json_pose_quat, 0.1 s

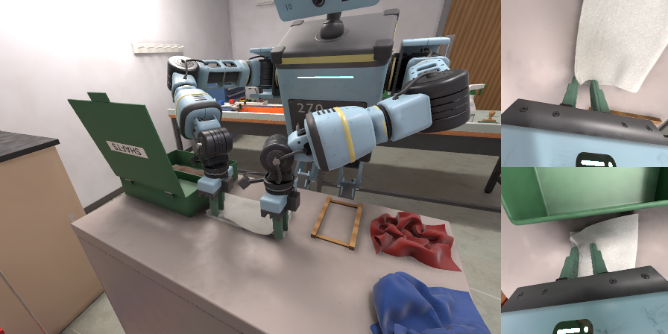R 516 -198 20, 1 -9 -100, -100 -10 0, 22. L 521 4 20, 0 5 -100, -100 1 1, 22. Base. Camera 943 169 420, -78 -45 -44, -48 88 -5
{"right": {"position": [0.516, -0.198, 0.020], "rotation": [0.030, 0.740, -0.671, 0.033], "gripper": 0.022}, "left": {"position": [0.521, 0.004, 0.020], "rotation": [0.016, -0.702, 0.711, 0.020], "gripper": 0.022}, "base": [0.000, 0.000, 0.000]}

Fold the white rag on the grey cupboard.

{"right": {"position": [0.521, -0.198, 0.021], "rotation": [0.032, 0.741, -0.670, 0.032], "gripper": 0.026}, "left": {"position": [0.524, 0.004, 0.020], "rotation": [0.017, -0.702, 0.711, 0.019], "gripper": 0.026}}
